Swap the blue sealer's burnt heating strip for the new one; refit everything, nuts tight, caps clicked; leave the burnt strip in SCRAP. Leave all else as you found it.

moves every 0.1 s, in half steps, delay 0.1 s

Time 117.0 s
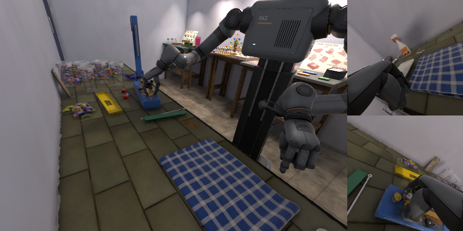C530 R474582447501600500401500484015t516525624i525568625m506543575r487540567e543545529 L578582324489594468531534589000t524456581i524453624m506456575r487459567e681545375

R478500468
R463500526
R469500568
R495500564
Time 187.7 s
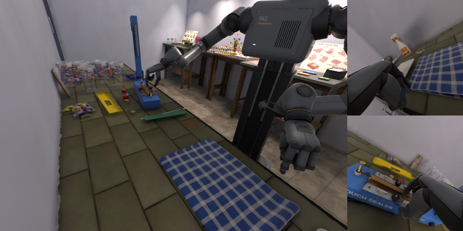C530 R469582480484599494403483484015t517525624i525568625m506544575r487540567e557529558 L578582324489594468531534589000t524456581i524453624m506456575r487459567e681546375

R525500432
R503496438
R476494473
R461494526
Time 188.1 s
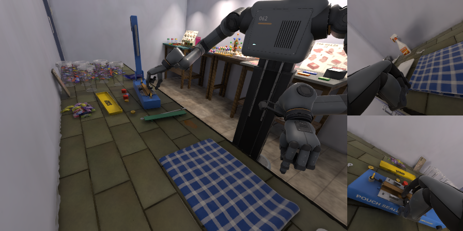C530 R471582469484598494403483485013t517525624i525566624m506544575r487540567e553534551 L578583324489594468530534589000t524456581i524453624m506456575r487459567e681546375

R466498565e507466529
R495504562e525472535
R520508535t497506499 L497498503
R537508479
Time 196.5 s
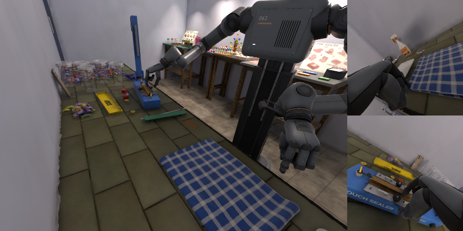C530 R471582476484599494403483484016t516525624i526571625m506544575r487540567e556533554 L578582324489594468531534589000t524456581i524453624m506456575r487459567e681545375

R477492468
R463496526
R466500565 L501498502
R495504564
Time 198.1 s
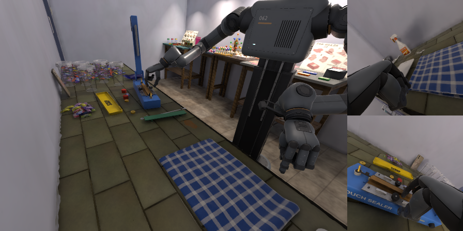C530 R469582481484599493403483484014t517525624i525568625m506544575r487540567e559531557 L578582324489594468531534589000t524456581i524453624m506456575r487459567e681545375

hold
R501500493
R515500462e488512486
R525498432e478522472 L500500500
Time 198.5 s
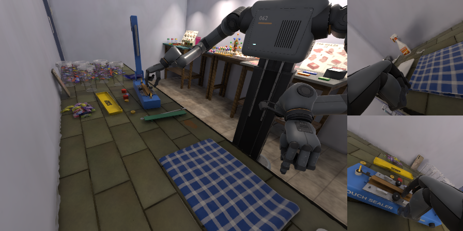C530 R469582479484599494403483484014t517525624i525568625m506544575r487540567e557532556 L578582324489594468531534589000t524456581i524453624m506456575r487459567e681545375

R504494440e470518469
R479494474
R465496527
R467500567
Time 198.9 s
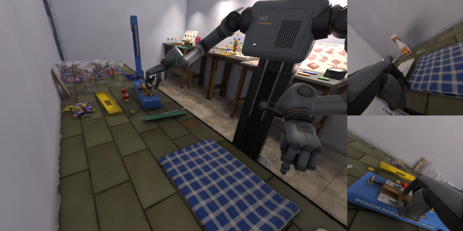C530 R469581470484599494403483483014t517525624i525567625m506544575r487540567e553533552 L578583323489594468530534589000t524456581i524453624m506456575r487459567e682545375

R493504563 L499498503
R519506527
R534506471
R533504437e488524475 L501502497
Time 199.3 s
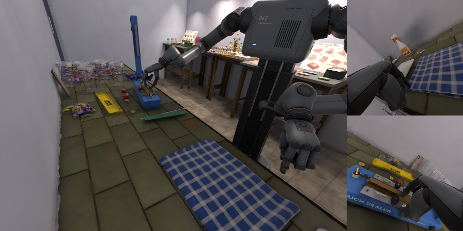C530 R469582479484599494403483484015t517525624i525568625m506544575r487540567e557532555 L578582324489594468531534589000t524456581i524453624m506456575r487459567e681545375

R506494461e483508483
R483494507e490490502
R481494523
R492498512
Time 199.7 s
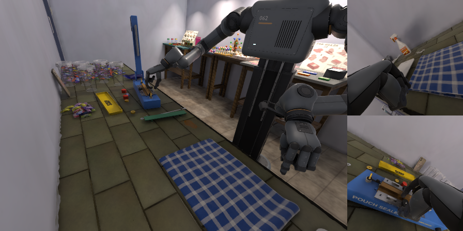C530 R469581474484599494403483484014t517525624i525567625m506544575r487540567e555532554 L578583323489594468530534589000t524456581i524453624m506456575r487459567e681545375

R499500503
R499500498
hold
hold
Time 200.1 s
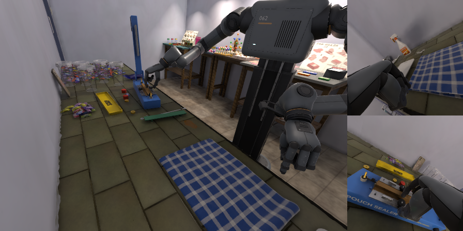C530 R469581474484599494403483484014t517525624i525567625m506544575r487540567e555532554 L578582324489594468530534589000t524456581i524453624m506456575r487459567e681545375

hold
R502498499503488503500t500498500i500502500
R501498497509474507500
R501496497514460509500
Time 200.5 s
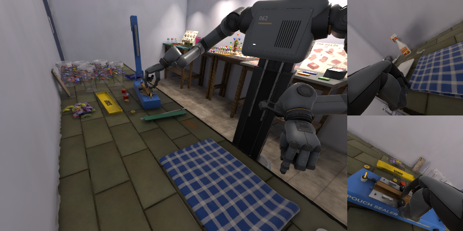C530 R469581474484598494403483480015t517525624i525568625m506544575r487540567e555531555 L578582324489594468530534589000t524456581i524453624m506456575r487459567e681545375

R499496498520450512500
R499494498520446513500
R502496499520444513500
R502496499520444512500e468418513
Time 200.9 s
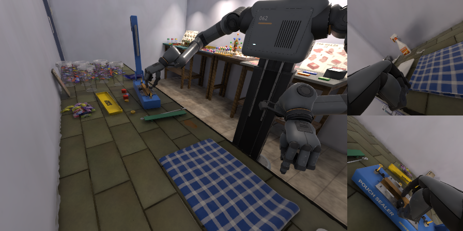C530 R468580474476597500418480447017t516523624i526569625m506544575r487540567e551521559 L578582324489594468530534589000t524456581i524453624m506456575r487459567e681545375

R501496497520446512500
R501498497516456509500
R502502499511468506500
R500508500506482504500
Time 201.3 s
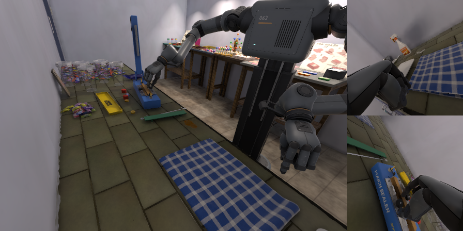C530 R468580474468595504446485417017t517523624i526569625m506544575r487540567e545505560 L578582324489594468530534589000t524456581i524453624m506456575r487459567e681545375

R500514500t500505500i500498500
R500512500500498500500t500507500i499492500
Ri499490500
R500502500t500506500i499495500
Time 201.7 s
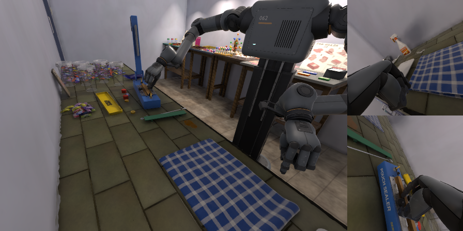C530 R468582473465594503454486412010t516528624i525565625m506544575r487540567e543504559 L578582324489594468530534589000t524456581i524453624m506456575r487459567e681545375

Rt501503499
Rt501510497i499493497m500500498r500500498 L500500500
Rt502517494i499485494m500500497r500500497
Rt503522493i499480492m500500497
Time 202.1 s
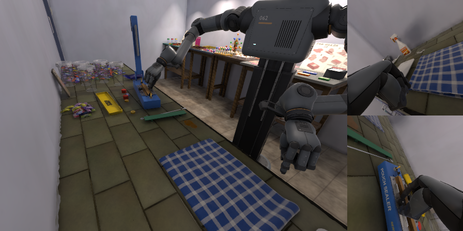C530 R468582474466594503454486412008t516529624i525563625m506544575r487540567e543504559 L578582324489594468530534589000t524456581i524453624m506456575r487459567e681545375

Rm500500497r500500497
R500494500m500500497r500500497
R500490500m500500497r500500497
R500492500m500500497r500500497
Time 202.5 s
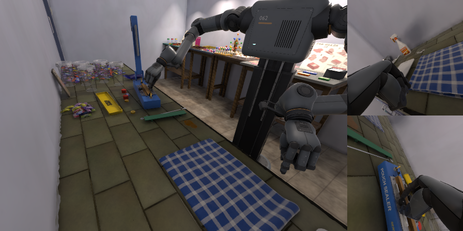C530 R468581473466594503454486412006t515531623i525561624m506544570r487540562e543503559 L578582324489594468530534589000t524456581i524453624m506456575r487459567e681545375

hold
Rm500500497r500501497
hold
Rt505520493m500500497r500501498
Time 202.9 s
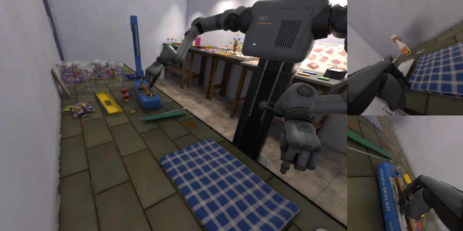C530 R468581473466594503454486412006t515531623i525561624m506544566r487541558e543503559 L578582324489594468530534589000t524456581i524453624m506456575r487459567e681545375

hold
hold
R498482501t506519494m500501498r500501499
R496468495
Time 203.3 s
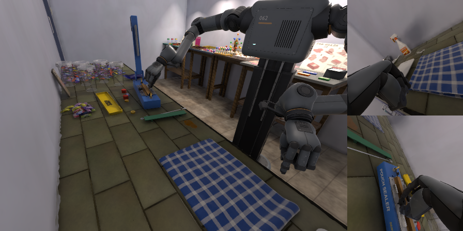C530 R468579474466594503454486413006t515531623i525562625m506544564r487542557e543501560 L578582324489594468530534589000t524456581i524453624m506456575r487459567e681545375

R486470480
R471482464
R451496446t504518494i498482493e458526461
R440510431
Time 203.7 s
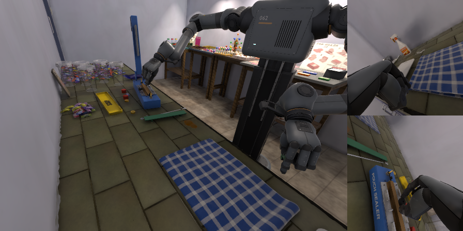C530 R462575467465594503453486413006t516531623i525562625m506545563r486542557e537500554 L578582324489594468530534589000t524456581i524453624m506456575r487459567e681545375

R432518417
R425522409t505517495
R433536413
R445554427
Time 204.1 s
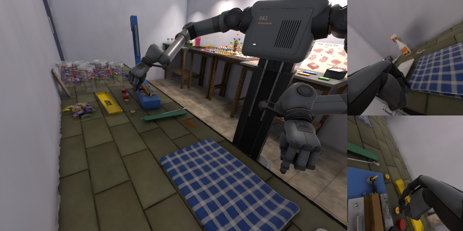C530 R449579451466594503453486413006t516531623i525562625m506545563r486542557e528510542 L578582324489594468530534589000t524456581i524453624m506456575r487459567e681545375

R466568451
R484570476
R495558493
R499538503t503516495i499484494
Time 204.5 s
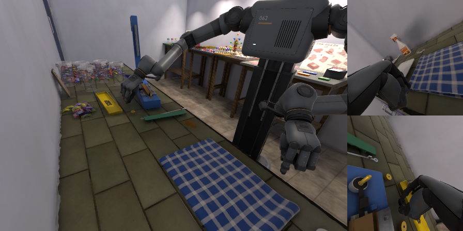C530 R442593442466594504453487413007t517530623i525562625m506545563r486542557e524523527 L578582324489594468530534589000t524456581i524453624m506456575r487459567e682545375

R501520504t501507498i499493498
R501510502t500499500i500501500 L498500501
R501508502 L498500501
Rt501498500i500501499
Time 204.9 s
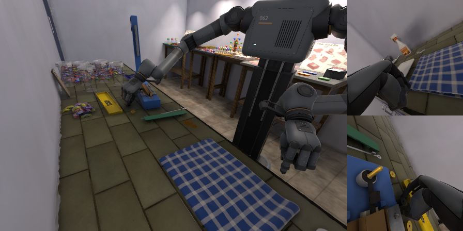C530 R442596442465594503454486413008t515530623i525564625m506545563r486542557e525526525 L578582324489594468530534589000t524456581i524453624m506456575r487459567e681545375

Rt501497500i500501499
R501508502t501495501i500503500 L502500499
Rt502491501i501506501m500499505r500499504
Rt502490501m500498507r500498506
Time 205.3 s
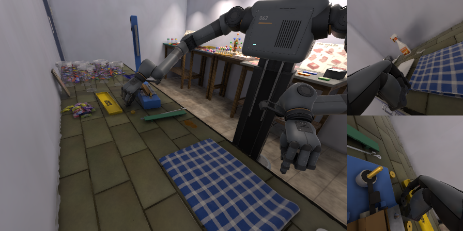C530 R442596442465594503454486413010t515529623i525567625m506545563r486542557e525526525 L579582324489594468530534589000t524456581i524453624m506456575r487459567e681545375

Rt502489501i500503500m500499508r500498508
Rt502489501m500500506 L498500501
Rt503490501m500501505r500500504
R500510506t503490501e511518500
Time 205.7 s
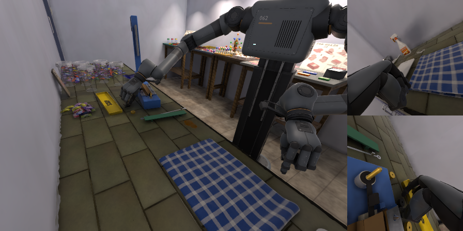C530 R442596442465594503454486413016t516524623i526571625m506544572r487540565e525526525 L579582324489594468530534589000t524456581i524453624m506456575r487459567e682545375

Rm500500502e523538497 L498500501
R502510506e531550492
Rt502492502e535556486
Re538556481
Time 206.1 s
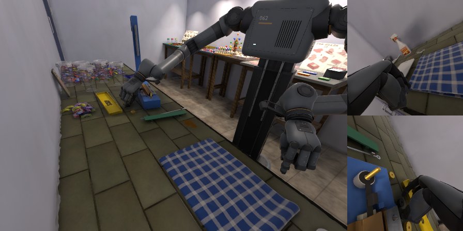C530 R442595442465594503454486413020t517521623i526571625m506544575r487540566e530535523 L578582324489594468530534589000t524456581i524453624m506456575r487459567e681545375

Re539556474
Re539554467
R500512506t501494501e540554460
Rt501495501e540550454
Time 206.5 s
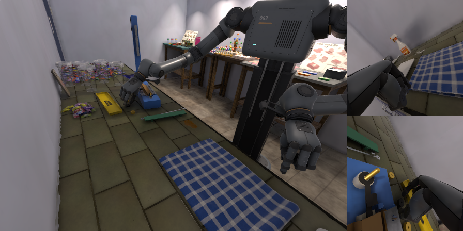C530 R442595442465594503454486413020t517521624i526571625m506544575r487540566e536543518 L578582324489594468530534589000t524456581i524453624m506456575r487459567e681545375

Re535538458
hold
Rt501495500
hold
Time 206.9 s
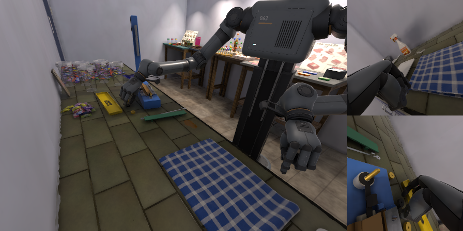C530 R442595442465594503454486413020t517521624i526571625m506544575r487540566e542550511 L579582324489594468530534589000t524456581i524453624m506456575r487459567e681545375

R500512504
Rt501496500
R502502506
R502486506t500496500
R503464514499510496500t500499500
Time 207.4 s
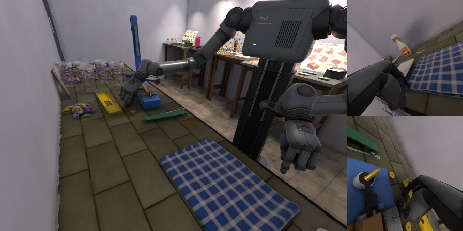C530 R442595442466594504453487413022t518519624i526571625m506544575r487540566e542550511 L578582324489594468530534589000t524456581i524453624m506456575r487459567e681545375

R509448527497524488500t500508499i500494499m500500499
R517448543498542479500t500516497i499487497m500500497r500500497
R524454559497558471500t499505500i500498500m500500501r500500501 L502500499
R527462569496568467500t500503500i500498500m500500501r500500501e518514486
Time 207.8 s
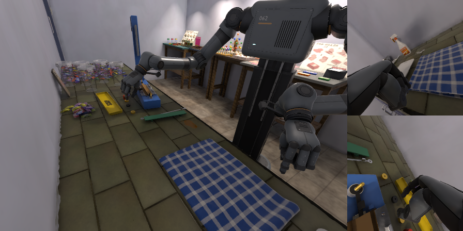C530 R444586447475596508438490422013t518525623i525565624m506544574r487540566e543551512 L578582324489594468531534589000t524456581i524453624m506456575r487459567e681545375

R526464571497572465500t500507499i499493498m500500498r500500499
R525466568497568467500t500498501i500503501m500500501r500500501
R523470562497560471500m500500501r500500501
R517486547499544477500
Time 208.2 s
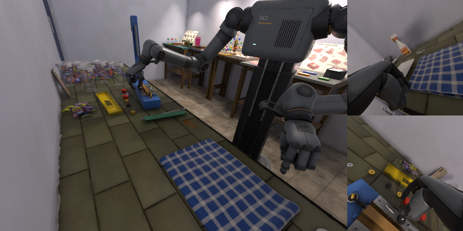C530 R451578462503600509408506462004t517531622i525560623m506544573r487540565e546553510 L578582324489594468530534589000t524456581i524453624m506456575r487459567e681545375

R511504528500526485500
R505512513501512493500
hold
hold
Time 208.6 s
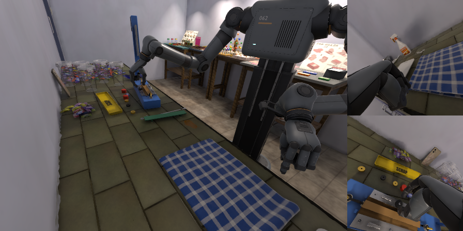C530 R454578469516598506403517484014t517526624i525567625m506544575r487540567e546553508 L578582324489594468530534589000t524456581i524453624m506456575r487459567e682545375

R500500500500500500500
R500500500
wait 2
R502506499
R502514499
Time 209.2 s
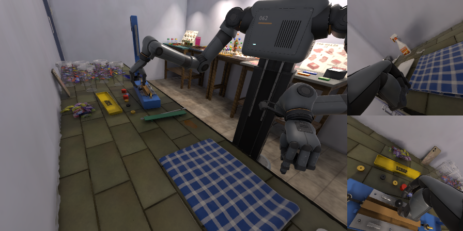C530 R454578469516598506403517484014t517525624i525567625m506544575r487540567e546553508 L578582324489594468530534589000t524456581i524453624m506456575r487459567e682545375

R501518502500502500500
R501516502
R500510500
hold
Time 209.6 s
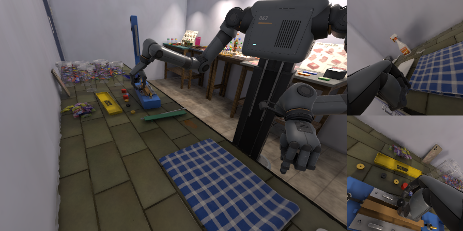C530 R454581469516598506403517485014t517525624i525567625m506544575r487540567e547554508 L578582324489594468530534589000t524456581i524453624m506456575r487459567e682545375

hold
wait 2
R501498525
R505498539
R518500497
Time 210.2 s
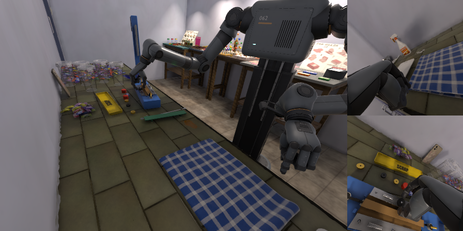C530 R454581472516598507403517485014t517525624i525567625m506544575r487540567e548554510 L578583323489594468530534589000t524456581i524453624m506456575r487459567e682545375

R525500445
R503504436
R480510465
R464508523
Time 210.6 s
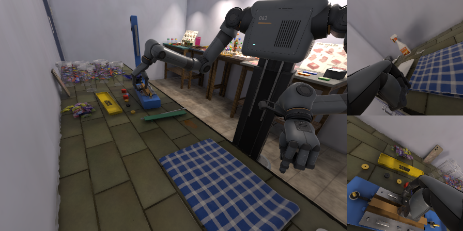C530 R456582465516598506403517485015t517525624i525568625m506544575r487540567e547554506 L578582324489594468530534589000t524456581i524453624m506456575r487459567e681545375

R466506565
R493498563498500501500
R520494539t498505499 L497498503
R525494514
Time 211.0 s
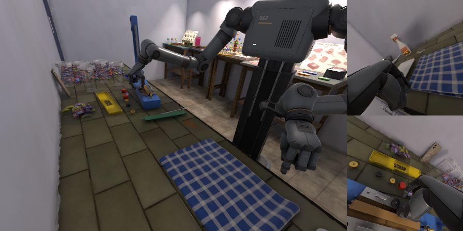C530 R452582474516598506403517485013t518527623i525568625m506544575r487540567e548554511 L578582324489594468530534589000t524456581i524453624m506456575r487459567e681545375

Rt498496501
hold
Rt500499500 L500500500
R499500498
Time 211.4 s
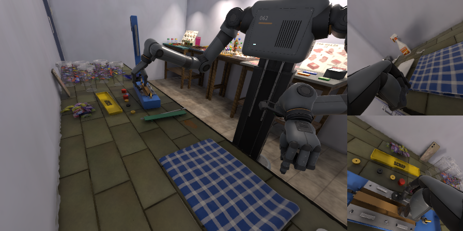C530 R455581475516598506403517485014t516525624i525568625m506544575r487540567e549555512 L578582324489594468530534589000t524456581i524453624m506456575r487459567e681545375

hold
R500498496 L502500499
hold
hold
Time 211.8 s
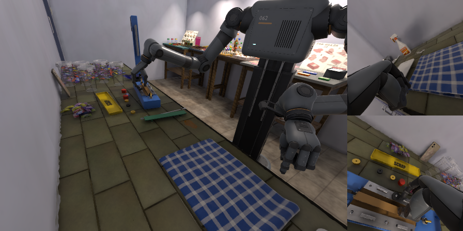C530 R454581475516598506403517485014t516525623i525567625m506544575r487540567e549555511 L578582324489594468530534589000t524456581i524453624m506456575r487459567e681545375

R500500500
hold
hold
R515500462
R526500429
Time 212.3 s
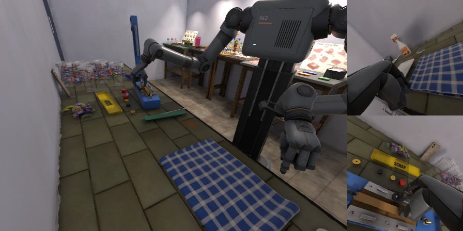C530 R455581474516598506403517485014t516525623i525567625m506544575r487540567e549555511 L578582324489594468530534589000t524456581i524453624m506456575r487459567e681545375

R505504438
R479508470
R463506526
R467506567
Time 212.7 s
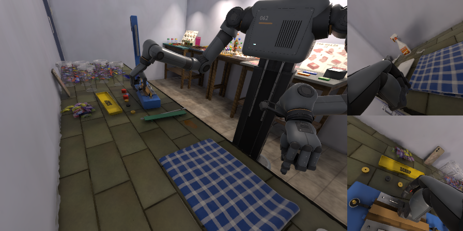C530 R453582466516598506403517485015t516524624i525568625m506544575r487540567e546554506 L579583323489594468530534589000t524456581i524453624m506456575r487459567e682545375

R495498564
R524494533
R537494474 L498500501
R534498435
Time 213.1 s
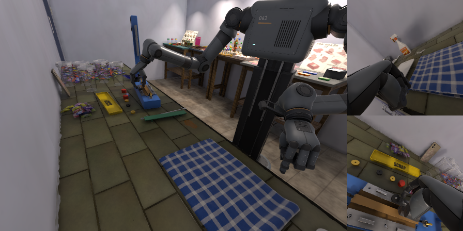C530 R454581474516598506403517485012t517527623i525568625m506544575r487540567e548554510 L578582324489594468530534589000t524456581i524453624m506456575r487459567e681545375

R505502438 L503502497
R478508468
R462506524
R466504565
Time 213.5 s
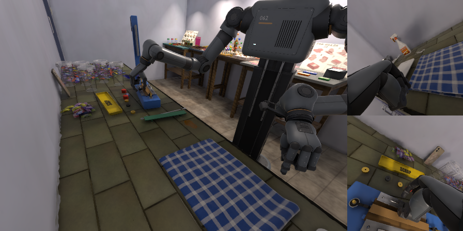C530 R454582464516598506403517485015t516524624i525568625m506544575r487540567e547554505 L579583323489594468530534589000t524456581i524453624m506456575r487459567e681545375

R495498562 L499498503
R524494533 L497498503
R538494476
R535498437
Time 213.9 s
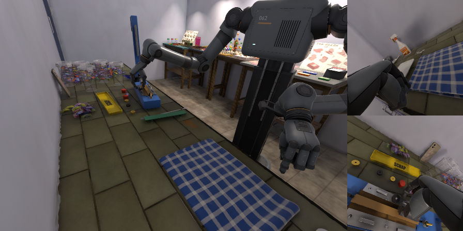C530 R454581474516598506403517485013t517527623i525568625m506544575r487540567e548554510 L578582324489594468531534589000t524456581i524453624m506456575r487459567e681545375

R505502438 L503502497
R478508468
R460506524
R466504565
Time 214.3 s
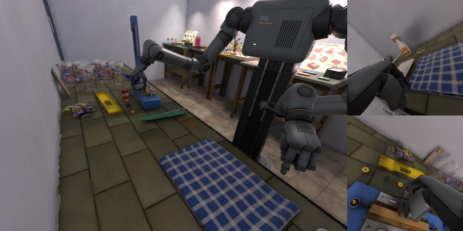C530 R453582466516598506403517485015t517524624i525568625m506544575r487540567e546554506 L579583323489594468530534589000t524456581i524453624m506456575r487459567e682545375

R497496562
R524494533 L499498503
R538494476 L498500501
R532496435e508508482
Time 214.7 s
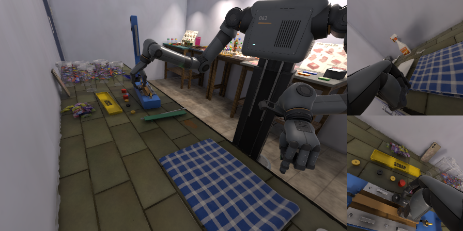C530 R456581472516599506403517485015t517525624i525568625m506544575r487540567e549555510 L578582324489594468531534589000t524456581i524453624m506456575r487459567e681545375

R505504436 L503502497
R477508468
R462504524 L500498500
R468504565
